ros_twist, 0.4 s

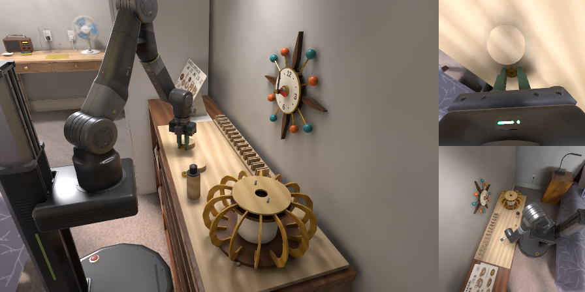R 389 199 41, 0 0 -100, 78 -62 0, 22. Base. Camera 196 -855 655, 28 82 -49, 95 -31 4

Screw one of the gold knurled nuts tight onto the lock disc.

twist: {linear: {x: 0.027, y: -0.132, z: 0.104}, angular: {x: 0.00, y: 0.00, z: 0.33}}
gripper: {position: 0.000}
cmd_vel: {linear: {x: 0.000, y: 0.000}, angular: {z: 0.000}}
